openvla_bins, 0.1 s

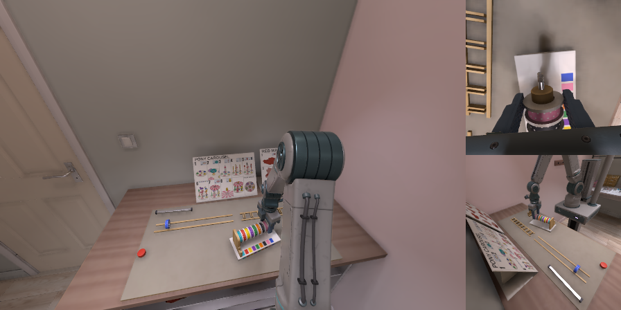R 157 331 731, 1 86 50, 39 46 -80, 51. Base. Camera 739, 0 -87 -50

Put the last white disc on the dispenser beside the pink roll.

128 128 128 128 128 128 154 128 128 128
